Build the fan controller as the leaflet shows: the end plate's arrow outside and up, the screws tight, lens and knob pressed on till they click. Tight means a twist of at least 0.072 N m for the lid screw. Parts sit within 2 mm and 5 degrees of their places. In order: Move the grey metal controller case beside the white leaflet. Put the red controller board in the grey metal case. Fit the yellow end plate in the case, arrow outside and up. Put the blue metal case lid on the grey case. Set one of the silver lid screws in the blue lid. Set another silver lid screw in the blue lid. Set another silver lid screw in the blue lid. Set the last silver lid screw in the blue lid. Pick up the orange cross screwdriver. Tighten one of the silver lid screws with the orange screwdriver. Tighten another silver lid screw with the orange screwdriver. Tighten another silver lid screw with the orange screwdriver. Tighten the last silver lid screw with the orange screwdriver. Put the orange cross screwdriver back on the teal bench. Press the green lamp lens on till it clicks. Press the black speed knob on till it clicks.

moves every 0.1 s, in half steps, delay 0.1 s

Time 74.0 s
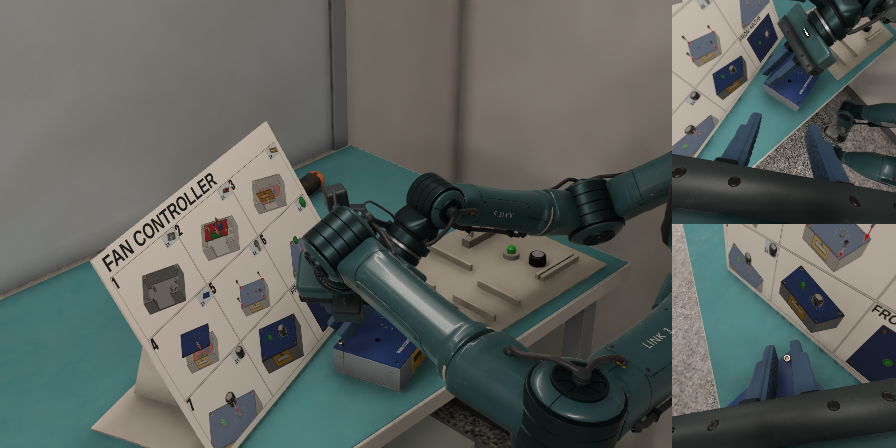C530 R495717567439571465451501587016e589705620 L501686533507576564599500490050e545655442

R550440556491508495500e522508543
R562440570487510494500
R569444578487512494500
R572448583489512494500
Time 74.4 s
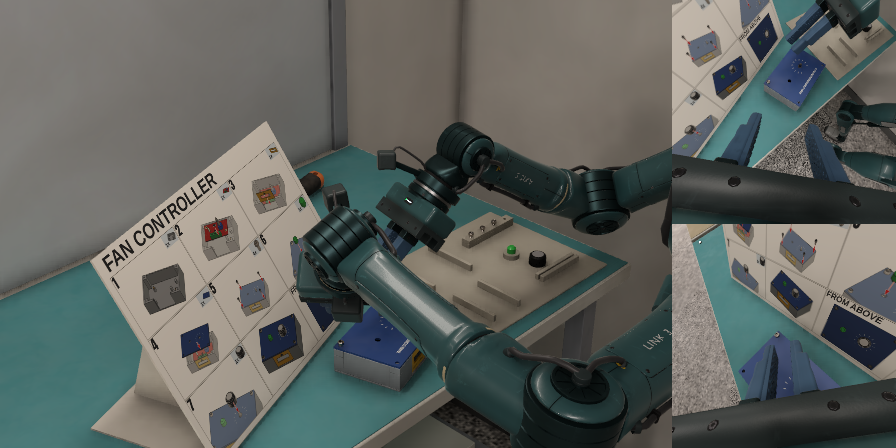C530 R507704580438570464458509590016e594706630 L501686533507576564599500490050e545655442

R575458585491512493500
R575468588491512493500
R574478593492512494500e561508551
R574486593495510496500e568510546
